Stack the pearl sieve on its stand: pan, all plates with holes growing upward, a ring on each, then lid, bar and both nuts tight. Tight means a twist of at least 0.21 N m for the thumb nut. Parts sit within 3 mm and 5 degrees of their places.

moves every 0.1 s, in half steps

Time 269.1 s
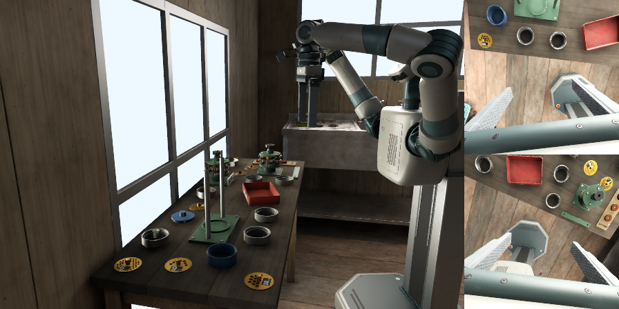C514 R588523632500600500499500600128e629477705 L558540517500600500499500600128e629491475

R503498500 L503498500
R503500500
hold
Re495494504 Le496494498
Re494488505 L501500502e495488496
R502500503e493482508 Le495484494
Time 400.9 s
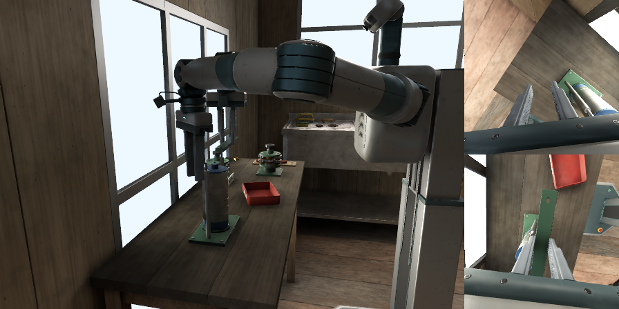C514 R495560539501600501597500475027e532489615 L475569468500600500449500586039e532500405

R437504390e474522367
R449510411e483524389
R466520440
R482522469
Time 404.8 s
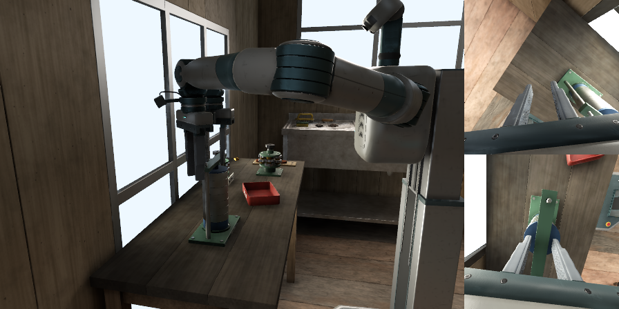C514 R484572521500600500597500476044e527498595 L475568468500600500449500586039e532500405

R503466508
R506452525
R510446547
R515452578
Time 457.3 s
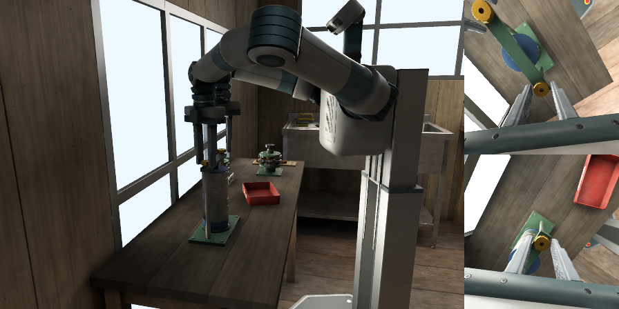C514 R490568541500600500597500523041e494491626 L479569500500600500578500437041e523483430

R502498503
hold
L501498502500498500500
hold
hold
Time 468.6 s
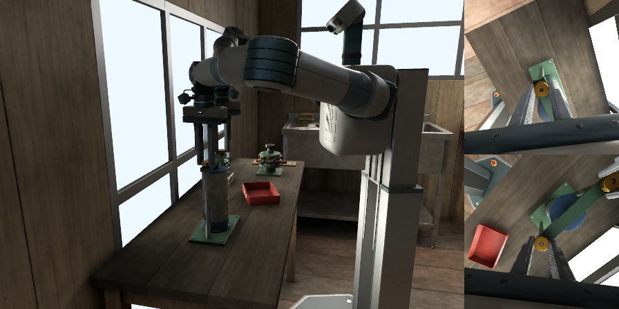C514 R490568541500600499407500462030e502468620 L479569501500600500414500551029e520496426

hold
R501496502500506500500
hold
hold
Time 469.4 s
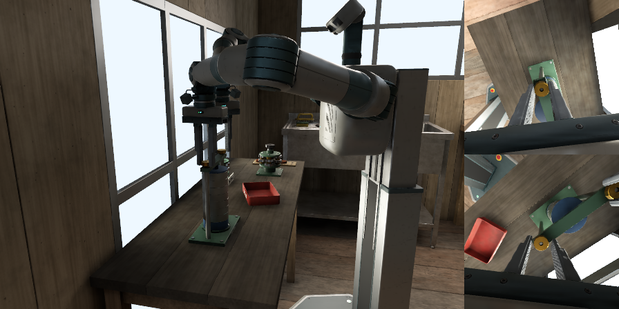C514 R489568541500600499418500442041e502469620 L479569501500600500405500530029e520496426

R504498502500370500500 L503496500500368500500e500482507
R504500502501366502500 L503496500500364500500
R503498500500366500500e483542510 L503496500500364500500
R501498502500366500500 L502498503500364500500
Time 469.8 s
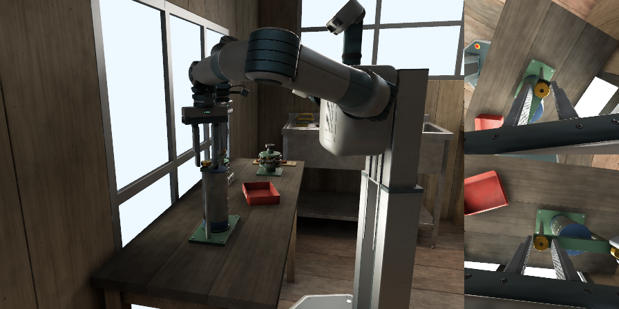C514 R490568541500600500481500402041e498477623 L479568500500600500410500455041e521493427

R501498502500366500500 L502498503500366500500e500480507
R502500503498366501500 L502498503500366500500
R502500503498366501500 L501498502500366500500
R502498503500366500500 L501498502500366500500e502480506
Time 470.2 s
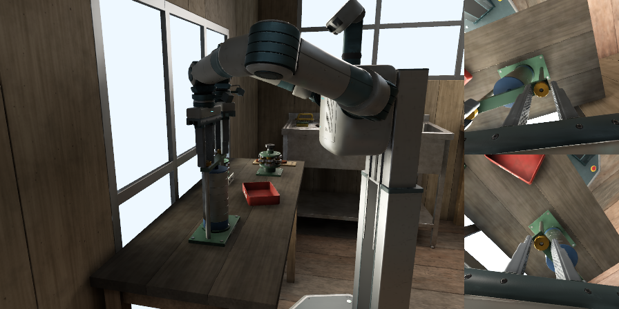C514 R490568541500600500555500416041e496483625 L479568500500600500467500406041e522490428

R502498503500366500500 L502498503500364500500
R501498502500366500500 L504498502498364501500
R502500503500366500500e491532504 L502496503498366501500
R503498500500364500500 L501498502498366501500
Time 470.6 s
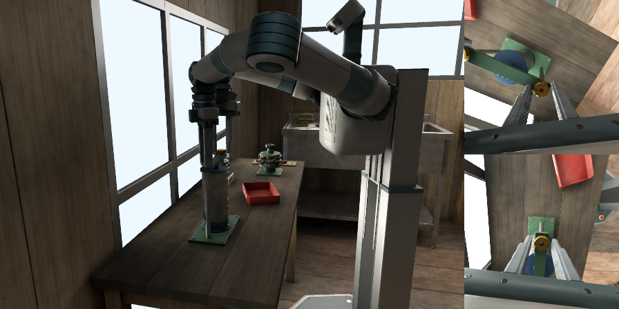C514 R489568542500600500598500478041e494489626 L479568500500600500542500409041e522486429

R501498502500372500500 L501498502500374500500e501478512
R503498500500408500500 L503498500500408500500
R502500503500450500500
L502496503500480500500
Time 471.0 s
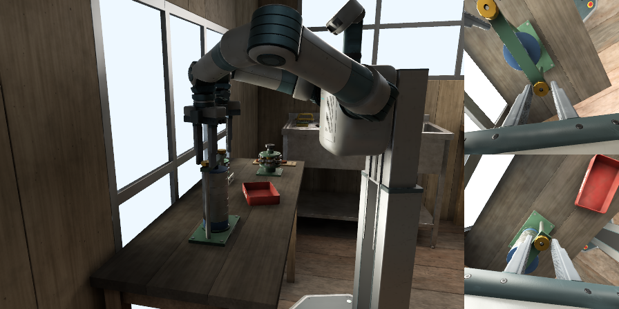C514 R489568541500600500597500526041e493492626 L479569500500600500579500439041e523483430

hold
hold
hold
R503498500500542500460 L503498500500544500460
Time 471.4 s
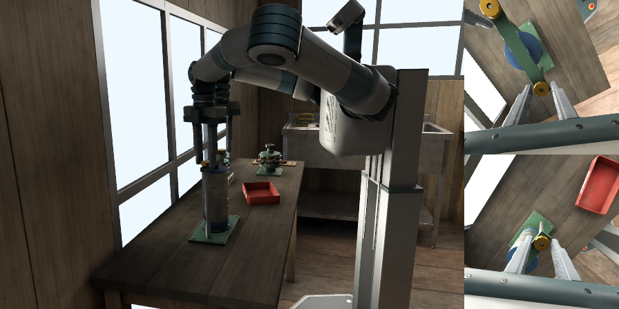C514 R489568541500600500596500527041e493492626 L479568500500600500580500440041e523483430

R503498500500586500500 L503498500500586500500
R503496500500618500500e506474495 L503498500500618500500
R501496502500630500500 L504498502500630500500
R501496502500634500500 L504498502500634500500e492522499
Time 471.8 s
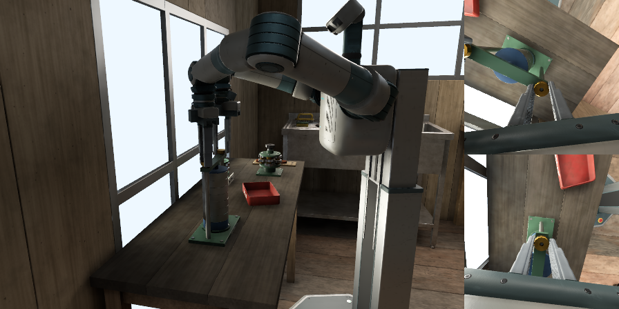C514 R490568541500600500596500473031e494489625 L479568500500600500537500407030e522486429

R501496502500634500500 L504498502500634500500
R501496502500634500500 L504498502500634500500
R501496502501634502500 L504498502500634500500e495522496
R501496502501634502500e513462491 L503498500500634500500
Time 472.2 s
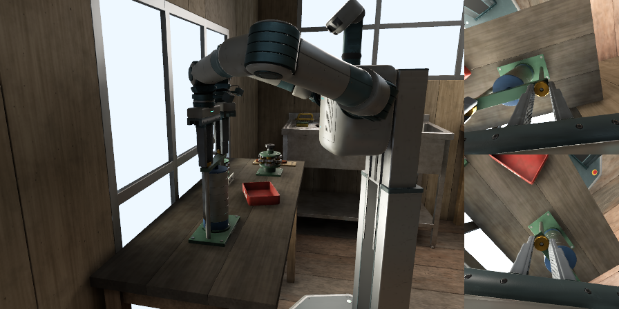C514 R490568541501600500542500409031e496484625 L479568501500600500454500411030e521490428

R501496502501636502500 L503498500500634500500
R501496502501636502500 L503498500500634500500
R501496502501634502500 L503498500500634500500e494520499
R501496502501634502500 L503498500500634500500
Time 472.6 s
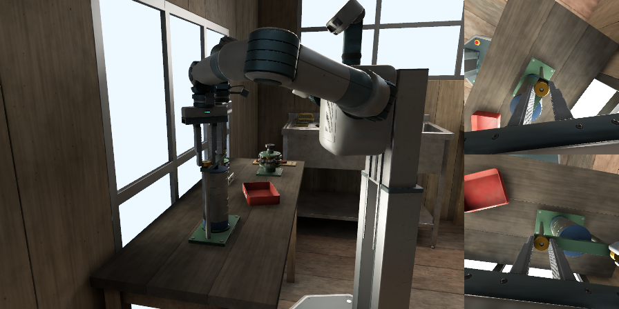C514 R490568541501600499476500403031e498477623 L479568501500600500409500460030e521493427

R501496502501634502500 L503498500500634500500
R501496502503634500500e519454479 L503498500500634500500e493518500
R501496502502628499500 L503498500499628498500
R501496502500592500500 L503498500499592498500
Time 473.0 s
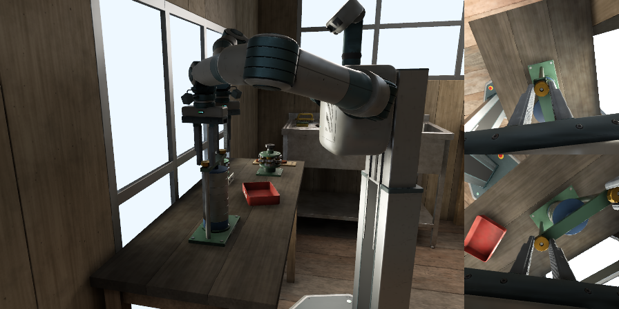C514 R490568541500600499416500446031e501470620 L479568501500600500406500534030e521496426

L503498500500552500500
hold
R501496502500506500500
hold
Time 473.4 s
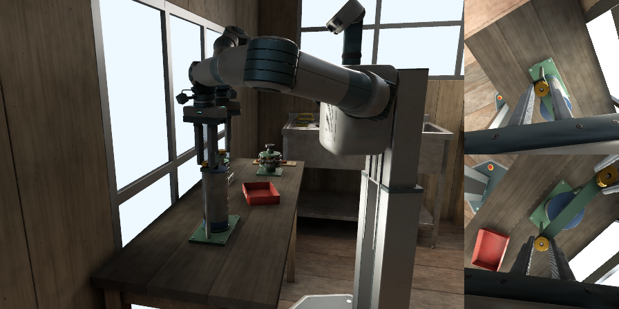C514 R490568541500600499406500466031e502468619 L479568501500600500416500554030e520497426

hold
hold
R501496502500458500510 L503498500500456500511
R501496502500414500500 L503498500500414500500e499488506
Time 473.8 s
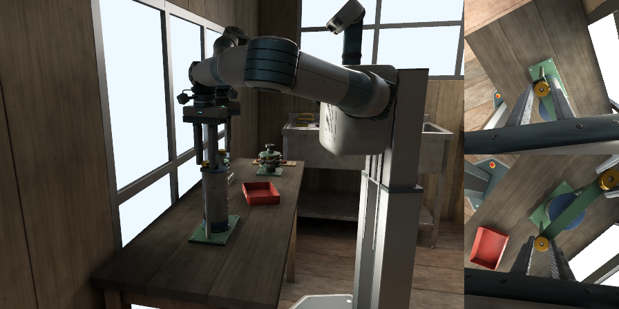C514 R490568541500600499407500462031e502468620 L479569500500600500414500551035e520497426

R501496502500382500500 L503498500500382500500
R502498503500372500500 L502498503498372501500
R502500503500370500500 L502496503498370501500e499482508
R502498503500368500500 L502496503500368500500
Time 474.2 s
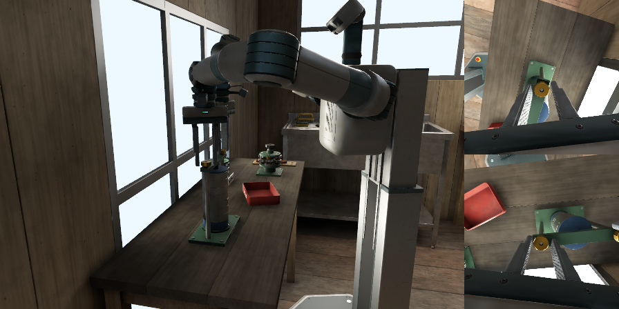C514 R489568541500600500453500412041e499475622 L479569500500600500401500484041e521494427

R502498503500368500500 L502498503500368500500
R502498503500374500500 L502498503500374500500e500484507
R502500503498410501500e492524506 L501498502500410500500
L501498502500450500500
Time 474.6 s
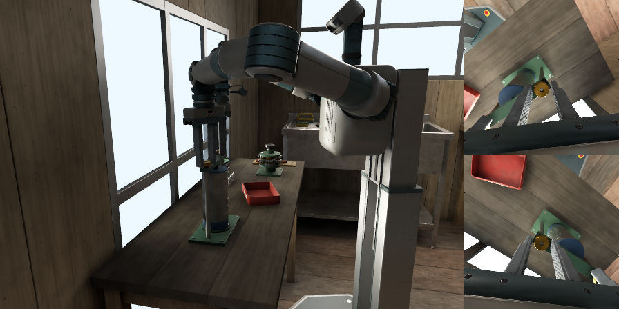C514 R489568541501600500521500402041e497482624 L479569500500600500435500424041e521491427

R504498502498482501500
hold
hold
R501498502
hold
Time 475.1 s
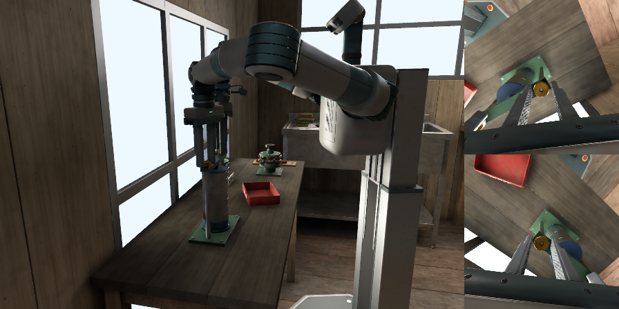C514 R490568541500600500529500404041e497481624 L479569500500600500442500419041e521490427

R501498502500522500460 L504496502500522500460
R502498503500560500500 L504496502500560500500
R502498503500574500500 L504498502500574500500
R503498500500556500500 L503498500500556500500
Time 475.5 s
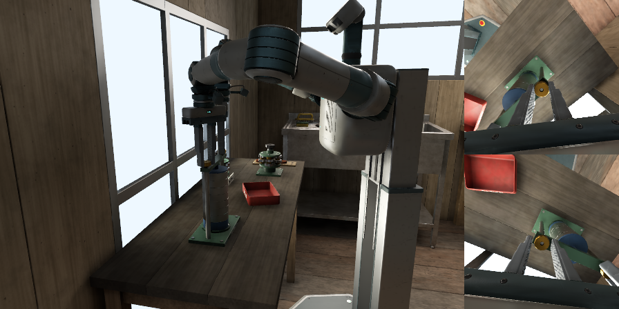C514 R489568542500600500500500400038e497480624 L479568500500600500421500439029e521492427

R503498500500528500500
L501498502500510500500
hold
hold
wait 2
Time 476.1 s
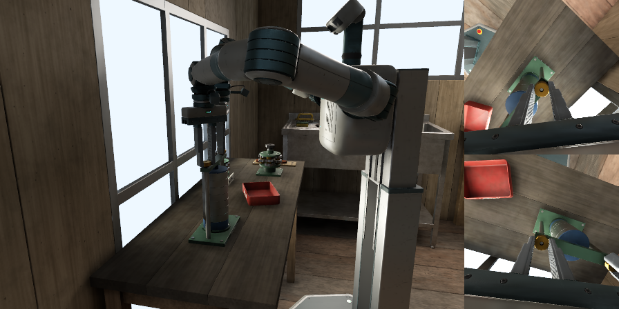C514 R489568541500600500493500400029e498479623 L479568500500600500416500445029e521493427

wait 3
R503498500
hold
hold
R503498500500538500500 L503498500500538500500e498502501
R503498500500572500500 L503498500500572500500
R503498500500570500500 L503498500500570500500
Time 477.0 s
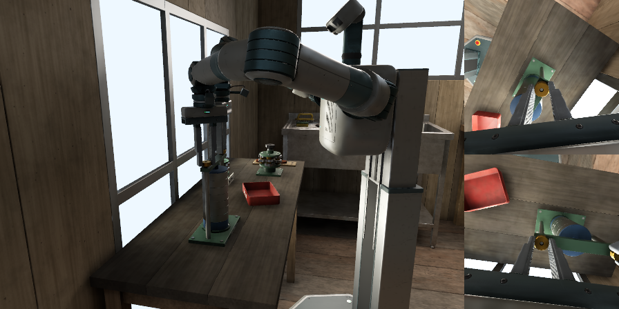C514 R489568541500600500470500405029e498477623 L479568500500600500406500466029e521493427

hold
hold
hold
hold
hold
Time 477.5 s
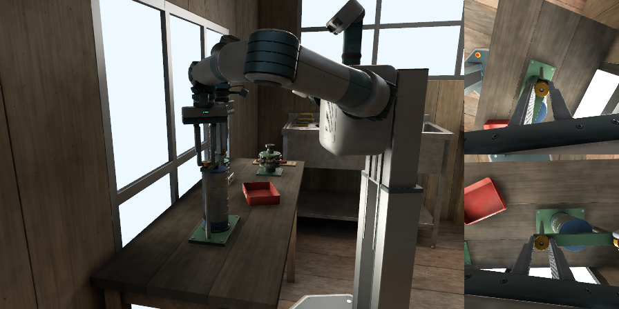C514 R489568541500600500460500408029e499476622 L479568500500600500403500477029e521494427

hold
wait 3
R503498500500540500500 L503498500500540500500
R503498500500572500500 L503498500500572500500
R503498500500572500500 L503498500500568500500
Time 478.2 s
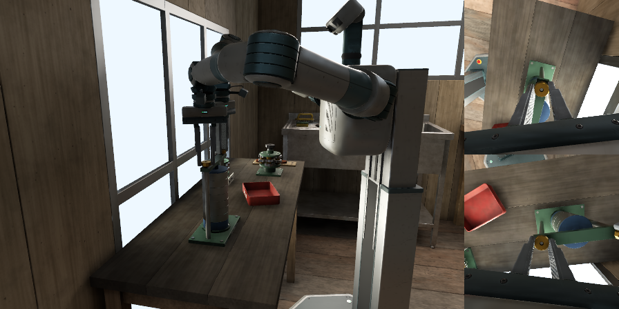C514 R489568542500600500446500416029e499474622 L479568500500600500400500494029e521494426

L504498499500540500500
L504498499500516500500
hold
hold
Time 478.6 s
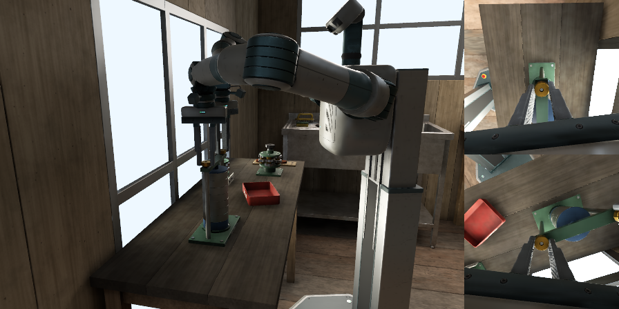C514 R489568542500600500432500427029e500473621 L479569500500600500401500512029e521495426

hold
R503498500500544500512 L503498500500538500500e498500501
R503498500500576500500 L504498499500570500500
R503498500500572500500 L504498499500568500500
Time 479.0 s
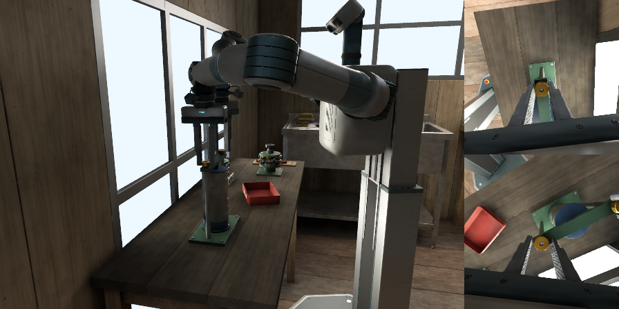C514 R490568541500600500420500441041e501471621 L479569500500600500404500528029e521495426

L504498499500542500500
hold
R503498500500506500500
hold
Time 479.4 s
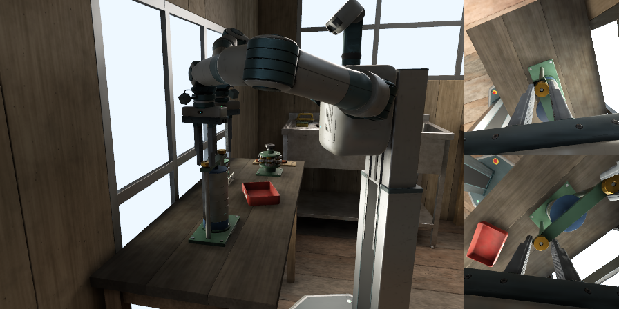C514 R489568541500600500410500456041e502470620 L479569500500600500410500543029e521496426

hold
hold
hold
R504498502500500500507 L506498501500504500519
hold
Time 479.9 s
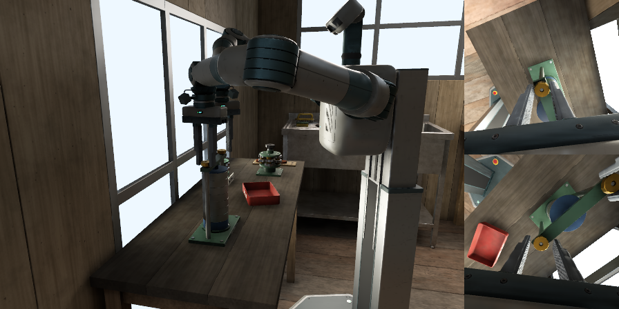C514 R490568541501600500410501457048e502470620 L479569500500600500410500544047e521496426

hold
L501498502
R500490503 L500490503
R500472503 L500476503
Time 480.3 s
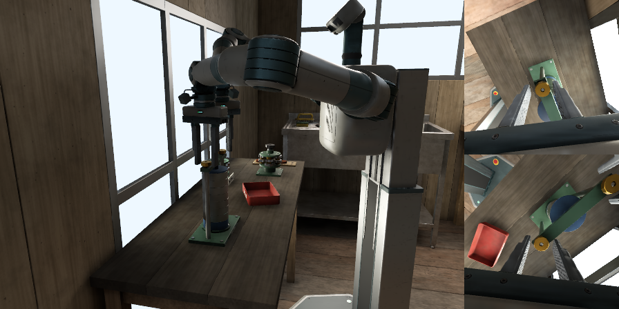C514 R490568541501600500410501457048e502470620 L479568500500600500411500545048e521496426

R505452506498496501500 L504456499
R513436515498492501500 L511438494
R529438533498484501500 L523434481
R546452556500472500500 L542446459e540478466
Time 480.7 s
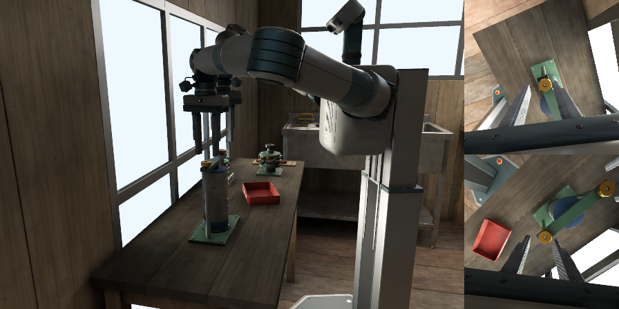C514 R492558544500600499412500452048e504465624 L481559498500600500411500545048e523493425

R559468573500462500500 L561462438e560488443
R567478585500456500500 L574476421
R570482588500456500500 L580482414
R568484586502456499500e527496584 L580484416
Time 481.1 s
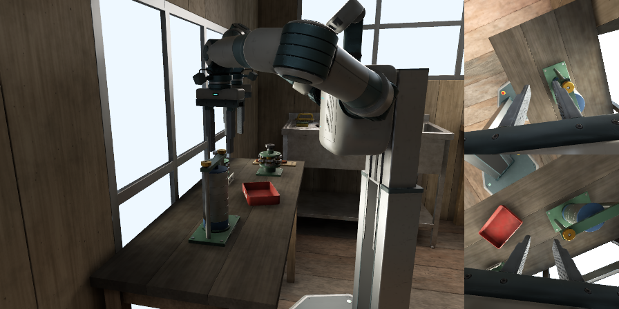C514 R502554557500600499427499432048e508463638 L493555485499600501411499545048e535492414

R560488575502462499500 L568486430
R547490557502470499500 L551490448
R530494537502482499500 L532494469
R514496519502490499500 L517496485
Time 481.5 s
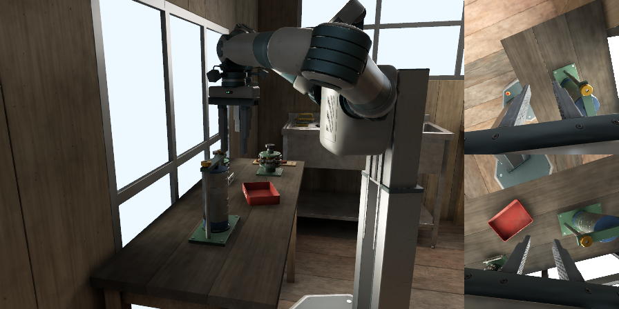C514 R509553566500600500439500421048e512462648 L501553476499600501411499545048e546494405

hold
hold
hold
hold
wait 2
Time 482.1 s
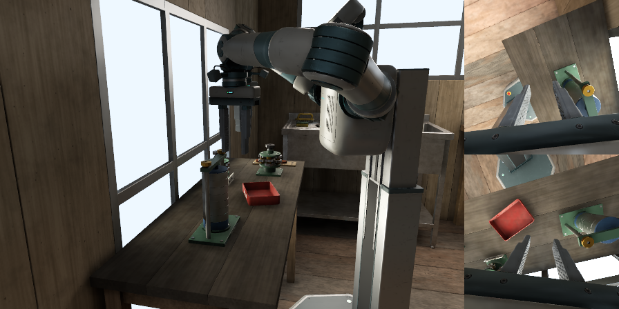C514 R510553567500600500439500420048e512462648 L501553476500600500411500545048e547494405

R502500503
L501498504
hold
hold
hold
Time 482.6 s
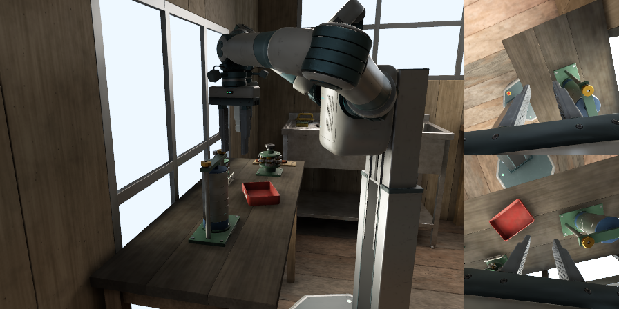C514 R510553567500600500439500420048e512462648 L501553476500600500411500545048e546494405

hold
hold
hold
hold
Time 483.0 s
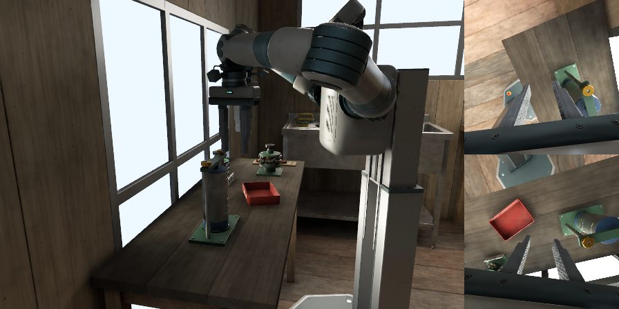C514 R510553567500600500439500420048e512462648 L501553476500600500411500545048e546494405

hold
hold
hold
hold
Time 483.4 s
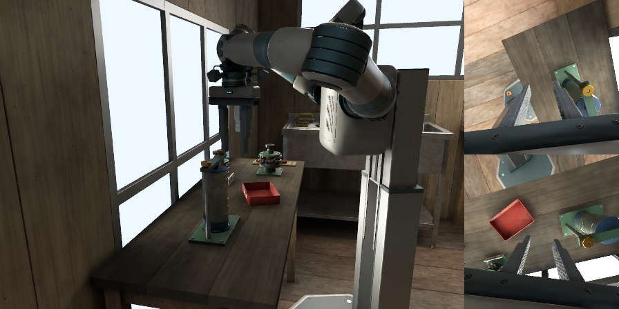C514 R510553567500600500439500420048e512462648 L501553476500600500411500545048e546494405

done
